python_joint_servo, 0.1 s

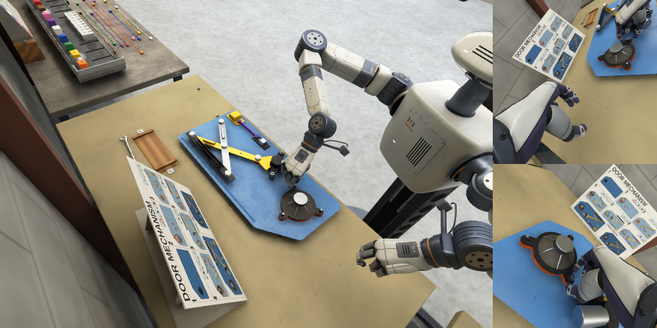R joints 108 37 -115 124 54 -49 70, 489 -42 54, 6 3 -100, 83 55 7, 14, tips 15 26 124, 15 68 125, 6 44 74, -10 40 66, -22 39 59. L joints 59 87 -39 131 90 -71 21, 421 299 162, 0 -1 -100, -91 42 0, 47, tips 15 -16 124, 24 -78 125, 6 -78 125, -10 -41 66, -21 -39 60. Torso joints 616. Base. Camera 837 440 826, -21 -60 -77, -97 25 6
right.servo_j([1.878, 0.652, -1.999, 2.158, 0.939, -0.862, 1.220])
right.gripper.move(0.014)
right.move_thumb(0.015, 0.026, 0.124)
right.move_index(0.015, 0.068, 0.125)
right.move_middle(0.006, 0.044, 0.074)
right.move_ring(-0.010, 0.040, 0.066)
right.move_little(-0.022, 0.039, 0.059)
left.servo_j([1.038, 1.513, -0.686, 2.294, 1.566, -1.243, 0.367])
left.gripper.move(0.047)
left.move_thumb(0.015, -0.016, 0.124)
left.move_index(0.024, -0.078, 0.125)
left.move_middle(0.006, -0.078, 0.125)
left.move_ring(-0.010, -0.041, 0.066)
left.move_little(-0.021, -0.039, 0.060)
torso.move(0.616)
base.move(0.000, 0.000, 0.000)

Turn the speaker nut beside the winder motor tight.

right.gripper.move(0.008)
right.move_thumb(0.015, 0.030, 0.124)
right.move_index(0.015, 0.063, 0.125)
right.move_middle(0.006, 0.044, 0.073)
right.move_little(-0.021, 0.039, 0.059)
left.gripper.move(0.046)
